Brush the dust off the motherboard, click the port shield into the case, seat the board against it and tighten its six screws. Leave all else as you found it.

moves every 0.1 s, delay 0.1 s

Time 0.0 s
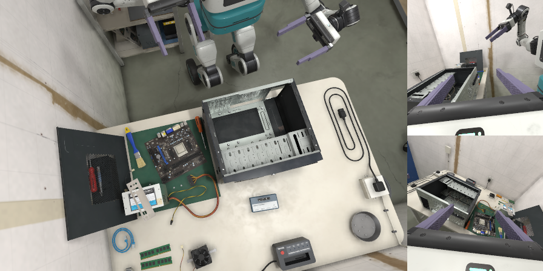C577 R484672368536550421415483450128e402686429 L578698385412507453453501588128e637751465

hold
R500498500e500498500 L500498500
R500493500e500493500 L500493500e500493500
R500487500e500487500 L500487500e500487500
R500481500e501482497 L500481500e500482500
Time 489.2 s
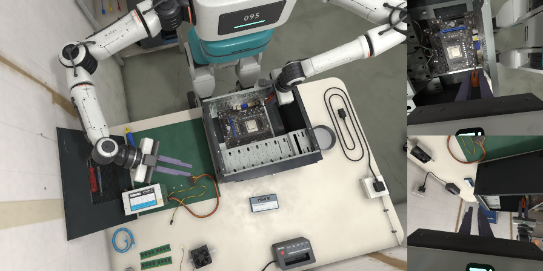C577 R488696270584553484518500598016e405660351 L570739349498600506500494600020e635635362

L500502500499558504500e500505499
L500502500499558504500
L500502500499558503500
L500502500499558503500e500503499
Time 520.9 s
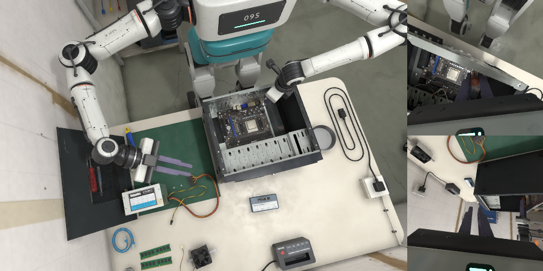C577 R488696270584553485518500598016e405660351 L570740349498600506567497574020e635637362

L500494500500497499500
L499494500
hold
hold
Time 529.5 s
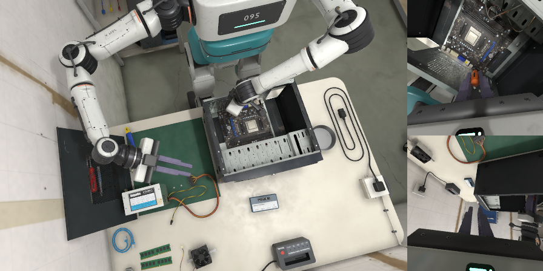C577 R488696270583553484518500598016e405660351 L532739342496598517429509430020e592629348

L500502500497554510500
L500502500498554510500
L500502500498555510500
L500502500498555511500
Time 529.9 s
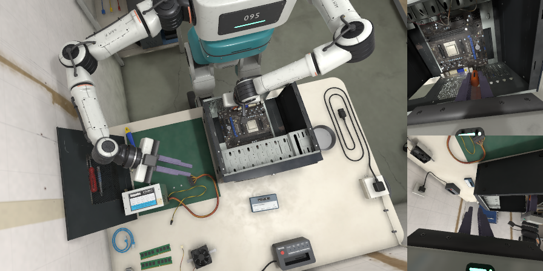C577 R488696270584553484518500598016e405660351 L532739342497598517400496504020e598636347

L500502500498554511500
L500502500498554510500
L499502500497555510500
L499502500497554510500e505510499
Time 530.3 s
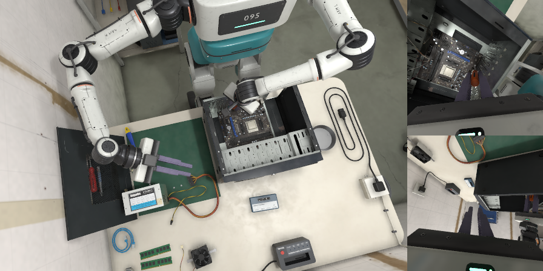C577 R488696270584553484518500598016e405660351 L532739342496598517437484576020e602643346

L500502499498554510500
L500502499498555510500
L500502499497555510500
L500502500497554510500
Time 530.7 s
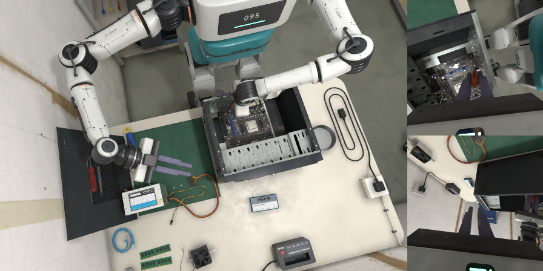C577 R488696270584553484518500598016e405660351 L532739342496598517525484595020e603647345

L499502499497554510500
L499502499498554510500
L499502499498554510500e503508500
L499502500497555510500
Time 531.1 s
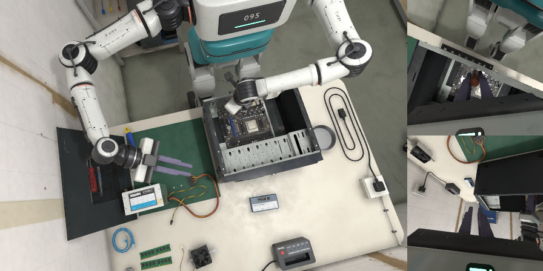C577 R488696270584553484518500598016e405660351 L532739342497598518583493555020e604652345

L499502500497555511500
L499502499497554511500
L499502499498554511500
L498502500498554510500
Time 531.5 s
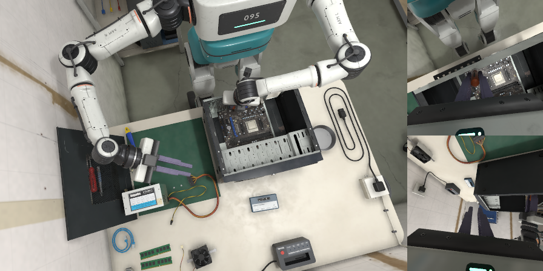C577 R488696270583553484518500598016e405660351 L532739342497599517597507477020e606655345

L498502501498551510500e502505500
L499502501499532507500
L499502501500511503500
hold
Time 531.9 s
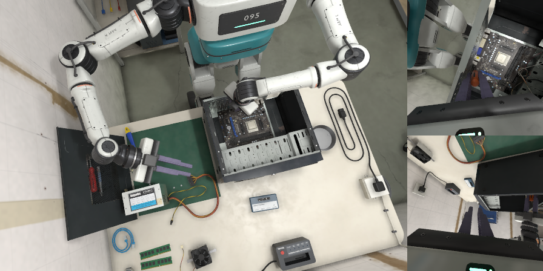C577 R488696270584553484518500598016e405660351 L532739342496599516567515427020e606656345

hold
L499500502
L500498502500495500500
L500497502501475497500
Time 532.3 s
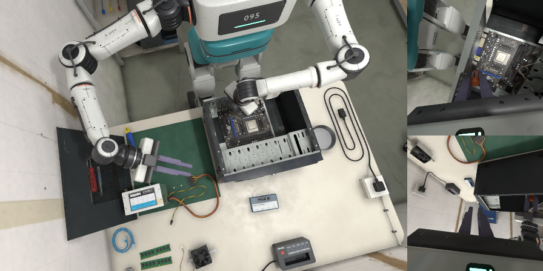C577 R488696270584553485518500598016e405660351 L532739342497599516567514428020e606656345

L500498500503456493500
L500500500503448491500
L499500500502446491500
L499500500502446491500e498489500
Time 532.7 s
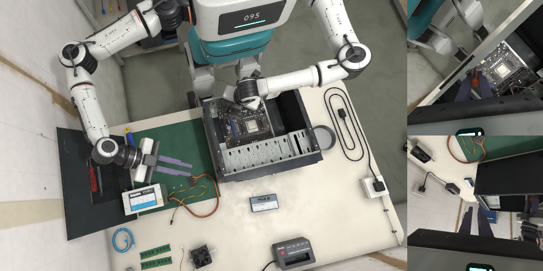C577 R488696270584553484518500598016e405660351 L532738342496599517599507484020e606654345

L500500500503446491500
L500500500503445491500
L500499500502445491500
L500499500502446490500
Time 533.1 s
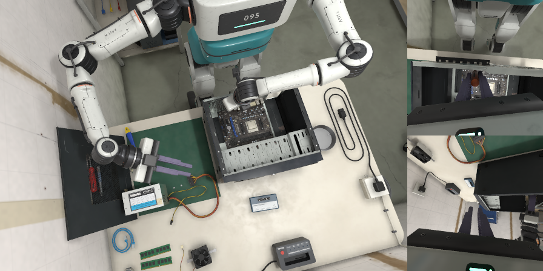C577 R488696270584553484518500598016e405660351 L531738342496598517578493562020e605650345

L500500500502446490500
L499500499502446491500e497487501
L500500500502446491500
L500500500502446491500
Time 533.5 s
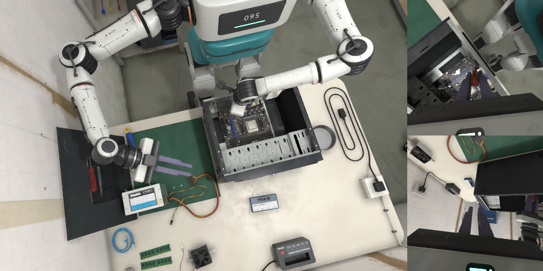C577 R488696270584553485518500598016e405660351 L531738342496598517495483598020e603645345

L500500500502446491500
L500499500502445491500e495485502
L500500500503445491500
L500500499503446491500
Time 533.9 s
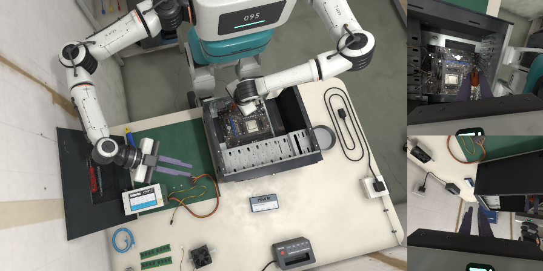C577 R488696270584553484518500598016e405660351 L531738342496598517429485569020e600639346

L500500499502446491500
L501500500502446490500
L501499500502446490500e488482504
L500499500502446491500
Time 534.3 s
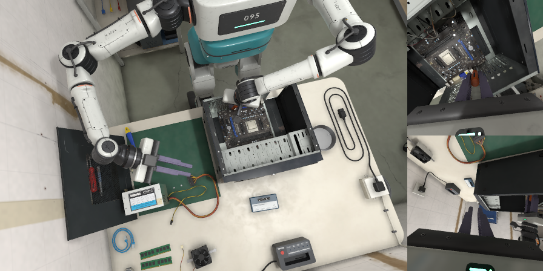C577 R488696270584553484518500598016e405660351 L532738342496598517400497494020e597633347

L500500501502446491500
L501500501503446490500
L501500500503446490500
L500500499502446491500
